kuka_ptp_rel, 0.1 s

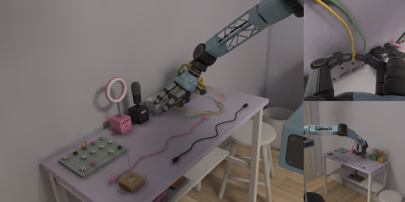R joints 58 84 48 69 -22 39 -116, 835 -319 35, 36 44 -82, -1 88 47, 6, tips 0 -18 157, 30 94 177, 0 11 160, -30 93 177. Torso joints 638. Camera 45 647 625, 63 -66 -40, -75 -66 -9

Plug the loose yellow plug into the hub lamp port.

PTP_REL {A1 -0.75, A2 0.40, A3 0.08, A4 -1.32, A5 0.10, A6 0.55, A7 0.04}
GRIP(0.0)
